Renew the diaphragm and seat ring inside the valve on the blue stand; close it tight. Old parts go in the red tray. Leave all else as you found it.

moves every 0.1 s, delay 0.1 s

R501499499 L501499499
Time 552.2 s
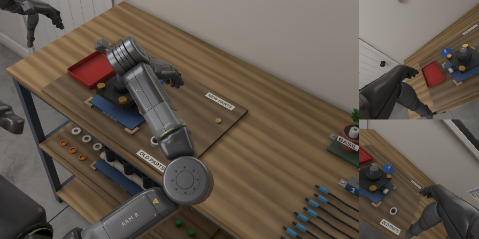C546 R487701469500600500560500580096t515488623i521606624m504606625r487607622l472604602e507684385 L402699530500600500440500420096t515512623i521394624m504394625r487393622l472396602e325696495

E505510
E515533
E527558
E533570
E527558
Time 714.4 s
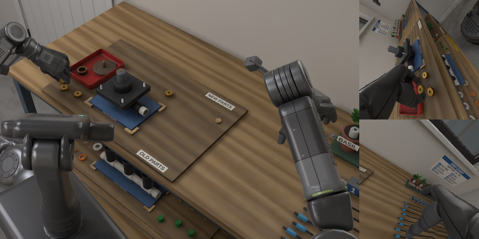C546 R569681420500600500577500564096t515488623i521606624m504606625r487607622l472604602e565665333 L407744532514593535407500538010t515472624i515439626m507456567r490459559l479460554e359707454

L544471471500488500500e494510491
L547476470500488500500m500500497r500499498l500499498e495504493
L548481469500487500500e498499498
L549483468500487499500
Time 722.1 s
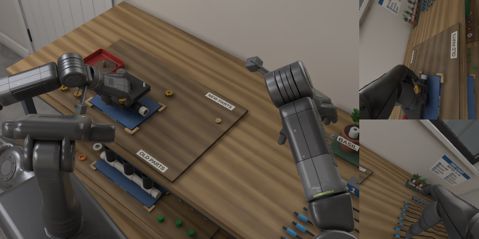C546 R569681420500600500577500564096t515488623i521606624m504606625r487607622l472604602e565665333 L460736495497593537400500491015t515474624i515433625m506456574r490460566l478460559e363703459

L509499519
L501499524i500499500
L501500527t494498500i500499500
L503501521t490492499
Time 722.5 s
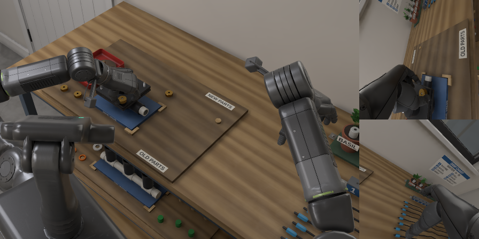C546 R569681419500600500577500564096t515488623i521606624m504606625r487607622l472604602e565665333 L462736501496593537400499491024t522483625i515433625m506456574r490460566l478460559e366700462

Lt493488499
Lt498495499
Lt501500500
Lt502502500
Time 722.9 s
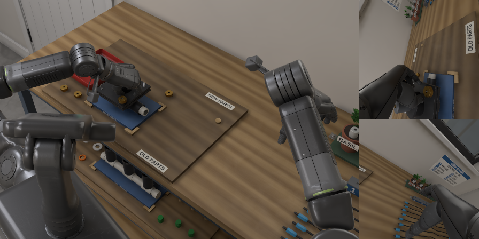C546 R569681420500600500577500564096t515488623i521606624m504606625r487607622l472604602e565665333 L463736505497593537400500491014t513472624i515433625m506456574r490460566l478460559e367699463

hold
hold
hold
hold
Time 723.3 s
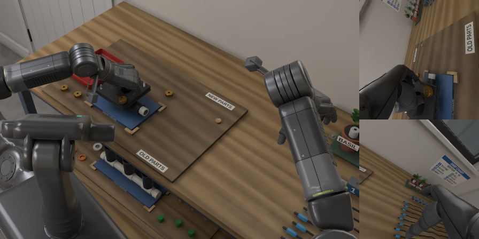C546 R569681420500600500577500564096t515488623i521606624m504606625r487607622l472604602e565665333 L463736505497593537400500491015t514474624i515433625m506456574r490460566l478460559e367699463

hold
L483498497
L469498494
L475499487
L492499479
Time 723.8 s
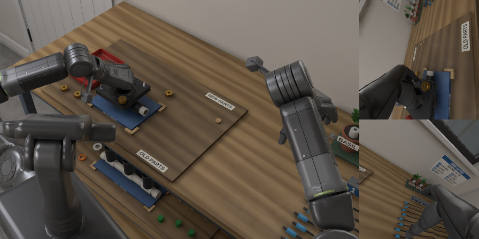C546 R569681420500600500577500564096t515488623i521606624m504606625r487607622l472604602e565665333 L457736504497593537400500491015t514474624i515432625m506456574r490460566l478460559e363704459

L501499474e494501494
L502499472i501506499e496501495
L513499481i502510499
L526499495i501511498
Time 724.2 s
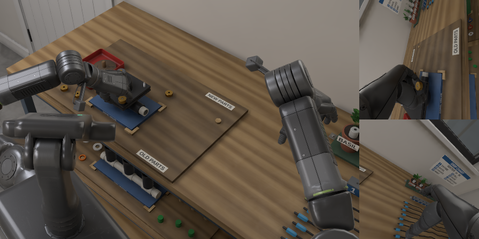C546 R570681420500600500577500564096t515488623i521606624m504606625r487607622l472604602e565665333 L456736495497593537400500491017t515474624i515429626m506456574r490460566l478460559e361706457

L522499510i500503499
L508500520i500499500
L501499524
L500499526t495497500
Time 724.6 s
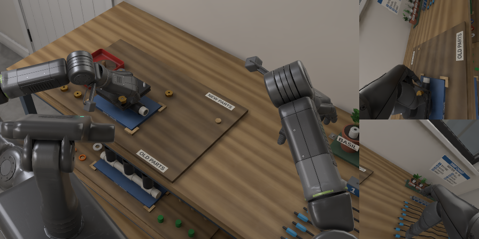C546 R569681420500600500577500564096t515488623i521606624m504606625r487607622l472604602e565665333 L462736499496593537400499491020t520479625i515433625m506456574r490460566l478460559e365700462

L488500517t494492499
L474500504t496491499
L478499488t499497500
L492498478t501500500
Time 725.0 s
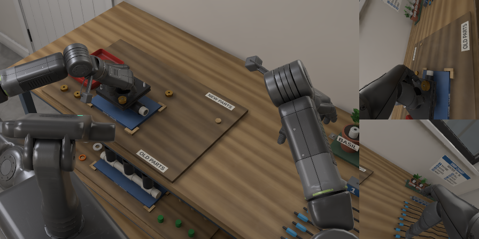C546 R569681421500600500577500564096t515488623i521606624m504606625r487607622l472604602e565665333 L457736505497593537400500491015t514474624i516433625m506456574r490460566l478460559e363703459

L500498473
L501499472
L513499481t501501500i502510499
L526499495i501510499
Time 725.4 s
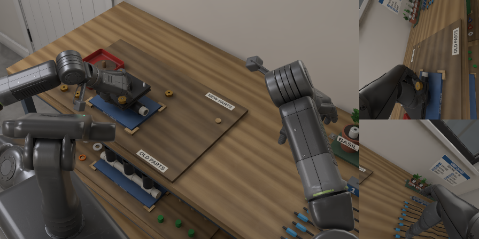C546 R569681420500600500577500564096t515488623i521606624m504606625r487607622l472604602e565665333 L456736495497593537400500491017t515474624i515428626m506456574r490460566l478460559e361707457

L522499510i500503500
L508499519i499499500
L501499524
L499500526t494497500
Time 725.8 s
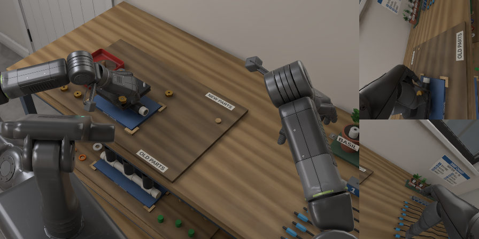C546 R569681420500600500577500564096t515488623i521606624m504606625r487607622l472604602e565665333 L462736499496593537400499491020t521479625i515433625m506456574r490460566l478460559e366701462

L487500518t492492499
L475500504t495490499e483518483
L479499488t499497499
L492498478t501500500
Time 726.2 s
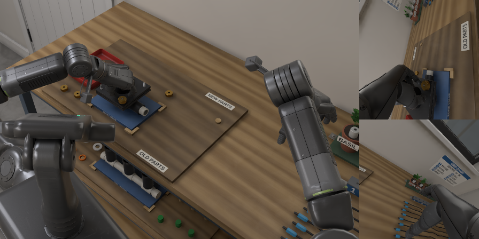C546 R569681421500600500577500564096t515488623i521606624m504606625r487607622l472604602e565665333 L457736505497593537400500491015t513474624i515433625m506456574r490460566l478460559e363703459

L499498473t502502500
L501499472
L513499481i502510499
L526498495i502510499
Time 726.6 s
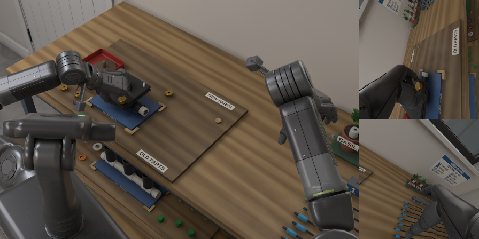C546 R569681420500600500577500564096t515488623i521606624m504606625r487607622l472604602e565665333 L456736495497593537400500491018t515474624i514428626m506456574r490460566l478460559e361706456

L523499510i500503500
L508500520i500499500
L501499524
L499499526t494497500
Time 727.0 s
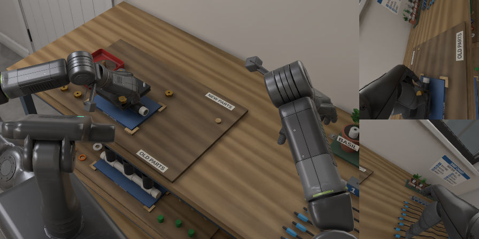C546 R569681420500600500577500564096t515488623i521606624m504606625r487607622l472604602e565665333 L462736499496593537400499491020t521479625i515433625m506456574r490460566l478460559e366700462

L487500518t491492499
L474501505t493490499
L478499489t499497499
L492499478t502500500
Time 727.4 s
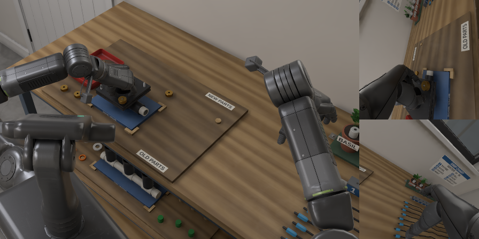C546 R569681420500600500577500564096t515488623i521606624m504606625r487607622l472604602e565665333 L457736505497593537400500491015t513474624i515432625m506456574r490460566l478460559e363704459

L499499473i499501500
L501499472
L513499481i502510499
L526498494t500501500i502511498
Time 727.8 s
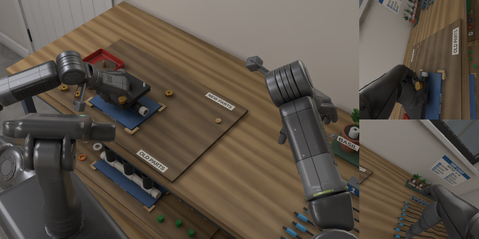C546 R569681420500600500577500564096t515488623i521606624m504606625r487607622l472604602e565665333 L456737496497593537400500491018t515473624i514425626m506456574r490460566l478460559e361708456

L522499509i501504499
L508499519i500499500
L501499524
L501499527
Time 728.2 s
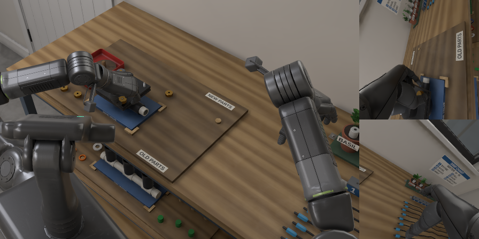C546 R569681420500600500577500564096t515488623i521606624m504606625r487607622l472604602e565665333 L462736497496593537400500491016t520476624i516434625m506456574r490460566l478460559e365701461

L502501522
L501502517t483496500
Lt482488499
Lt489489498
